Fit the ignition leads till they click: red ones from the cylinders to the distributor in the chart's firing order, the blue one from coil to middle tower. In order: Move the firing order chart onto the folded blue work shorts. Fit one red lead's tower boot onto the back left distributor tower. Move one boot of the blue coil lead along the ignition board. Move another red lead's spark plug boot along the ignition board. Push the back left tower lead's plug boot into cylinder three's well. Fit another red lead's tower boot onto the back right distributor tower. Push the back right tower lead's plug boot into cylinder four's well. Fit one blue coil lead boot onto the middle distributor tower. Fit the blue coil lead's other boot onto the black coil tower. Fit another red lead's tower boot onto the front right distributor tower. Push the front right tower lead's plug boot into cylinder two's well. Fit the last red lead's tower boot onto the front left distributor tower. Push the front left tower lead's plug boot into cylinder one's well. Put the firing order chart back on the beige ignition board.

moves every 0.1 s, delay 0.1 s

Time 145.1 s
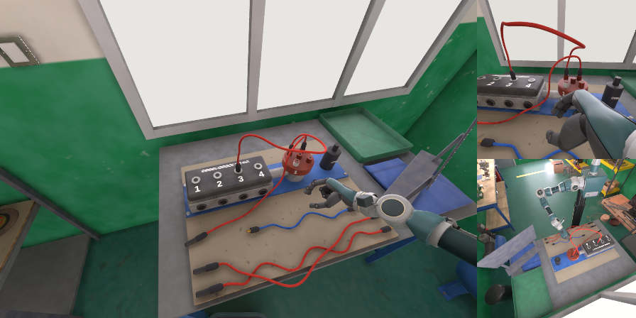C548 R558640329439579506492486599031t515524624i523570626m506570625r490540566l479539559e623573235

R463503490500492490500
R456503489501491488500
R450503489501489486500
R448503490501489484500
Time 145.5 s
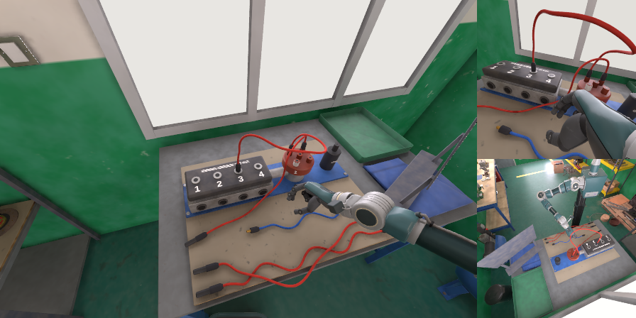C548 R543642325451587499477489597031t515524624i523570626m506570625r490540566l479539559e621580240

R448503490501489484500
R449502490502490485500
R454502490501490487500
R465502492501492490500
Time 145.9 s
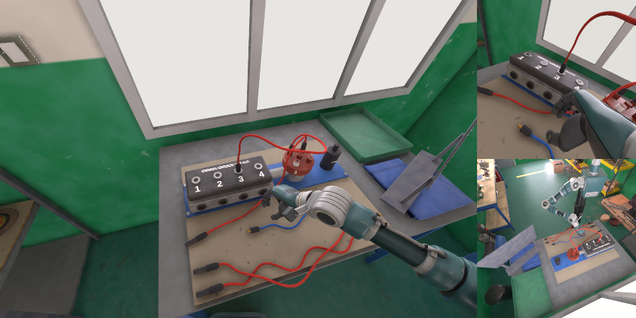C548 R523643321472596494460494591031t515524624i523570626m506570625r490540566l479539559e611600250

R477501494501495493500
R489501496
hold
hold
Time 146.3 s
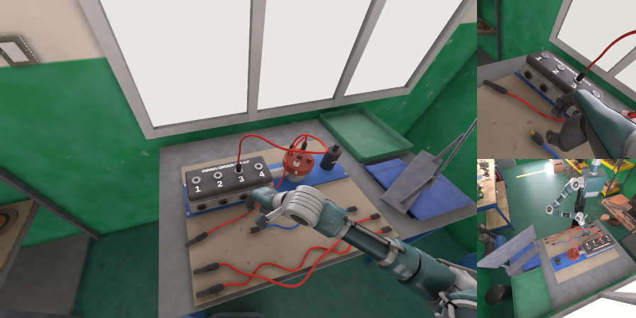C548 R513644319483598493452498588031t515524624i523570626m506570625r490540566l479539559e603608257

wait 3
R499500499
hold
hold
R499500499
R498500499 B500499500
R497500499 B500498500
